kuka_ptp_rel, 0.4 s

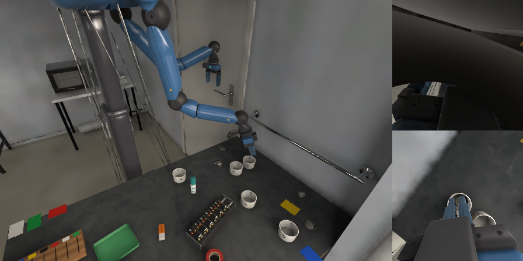R joints 44 3 79 0 -60 -1, 407 -531 852, 28 -26 -92, -69 -72 0, 11. L joints -30 30 85 0 -115 30, 530 -40 1078, 0 0 -100, 0 -100 0, 94. Torso joints 831. Base. Camera -314 -1031 1534, 48 69 -55, 81 -58 -2

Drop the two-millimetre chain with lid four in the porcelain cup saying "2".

R: PTP_REL {A1 -0.24, A2 1.33, A3 -10.65, A4 -0.07, A5 9.28, A6 0.20}
R: GRIP(8.1)
L: PTP_REL {A1 0.02, A2 -0.03, A3 0.05, A4 0.01, A5 -0.01, A6 -0.01}
